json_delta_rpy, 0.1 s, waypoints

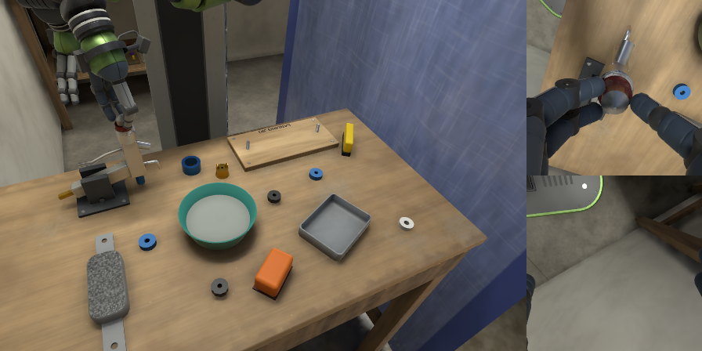R 156 -222 106, 18 0 -98, 98 0 18, 126, tips 0 -75 146, 12 74 147, -12 74 147. L 394 -45 190, -1 0 -100, 74 68 -1, 21, tips 0 22 144, 12 -16 146, -12 -16 146. Camera 923 180 563, -71 6 -70, 3 100 6

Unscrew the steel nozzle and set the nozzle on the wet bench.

{"right": {"position": {"x": -0.3, "y": 0.7, "z": 0.3}, "index": {"index_x": 0.0, "index_y": -0.1, "index_z": 0.0}, "middle": {"middle_x": 0.0, "middle_y": -0.1, "middle_z": 0.0}}, "left": {"position": {"x": 0.0, "y": 0.9, "z": 0.4}, "rotation": {"roll": -0.1, "pitch": -0.2, "yaw": -55.4}, "grip": 0.15, "thumb": {"thumb_x": 0.0, "thumb_y": -1.8, "thumb_z": 1.1}, "index": {"index_x": 0.0, "index_y": 1.0, "index_z": 1.0}, "middle": {"middle_x": 0.0, "middle_y": 0.1, "middle_z": 1.1}}}
